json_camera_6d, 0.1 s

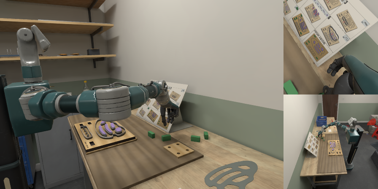R 136 145 914, 4 98 18, 63 -17 76, 33, tips 15 23 124, 23 71 125, 6 71 125, -10 40 66, -21 39 60. Base. Camera 416, -5 -98 -19
{"arm": {"position": [0.136, 0.145, 0.914], "rotation": [-0.777, -0.081, 0.624, 0.628, -0.166, 0.760], "gripper": 0.033, "thumb": [0.015, 0.023, 0.124], "index": [0.023, 0.071, 0.125], "middle": [0.006, 0.071, 0.125], "ring": [-0.010, 0.040, 0.066], "little": [-0.021, 0.039, 0.060]}, "base": [0.000, 0.000, 0.000]}

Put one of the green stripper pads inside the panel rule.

{"arm": {"position": [0.197, 0.146, 0.892], "rotation": [-0.829, -0.062, 0.555, 0.557, -0.180, 0.811], "gripper": 0.033, "thumb": [0.015, 0.023, 0.124], "index": [0.023, 0.071, 0.125], "middle": [0.006, 0.071, 0.125], "ring": [-0.010, 0.040, 0.066], "little": [-0.021, 0.039, 0.060]}, "base": [0.000, 0.000, 0.000]}
